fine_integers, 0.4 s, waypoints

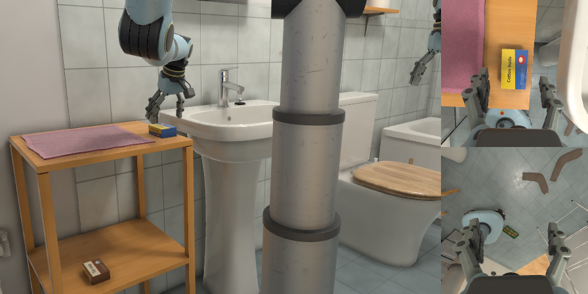R 485 -406 969, 0 0 -100, 0 -100 0, 104. L 466 387 859, 25 27 -93, 72 -70 -1, 84. Camera -648 70 1075, 96 12 -26, 13 -99 0
48546,-40595,96877,31412,9,-5,10400,46644,38694,85890,-27107,-11426,-5142,8398

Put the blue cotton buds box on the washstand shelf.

48567,-40573,96890,31411,10,-6,10400,47851,40167,82113,-27171,-11310,-5176,8400
